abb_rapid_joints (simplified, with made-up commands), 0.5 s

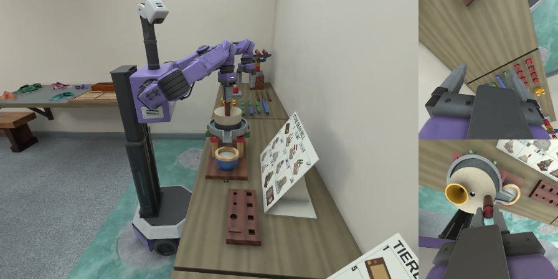R joints 129 58 77 115 -22 -122 77, 427 -216 1107, 2 0 -100, 38 -93 1, 24. L joints 113 26 82 75 -31 -119 -52, 575 119 1084, 0 0 -100, -64 77 -1, 94. Torso joints 727. Base. Camera 325 -1219 1434, 1 88 -47, 100 -3 -4
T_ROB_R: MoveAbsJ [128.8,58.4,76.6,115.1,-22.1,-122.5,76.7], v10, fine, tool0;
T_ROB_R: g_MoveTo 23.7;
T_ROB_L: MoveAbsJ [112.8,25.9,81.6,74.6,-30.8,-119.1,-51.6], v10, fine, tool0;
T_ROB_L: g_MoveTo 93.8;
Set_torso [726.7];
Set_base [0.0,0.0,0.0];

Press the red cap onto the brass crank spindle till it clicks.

T_ROB_R: MoveAbsJ [126.6,58.9,76.1,115.6,-24.6,-120.8,75.5], v30, fine, tool0;
T_ROB_R: g_MoveTo 0.0;
T_ROB_L: MoveAbsJ [112.7,25.0,81.5,73.1,-30.5,-119.6,-51.9], v20, fine, tool0;
Set_torso [724.8];
Set_base [0.1,0.0,0.0];
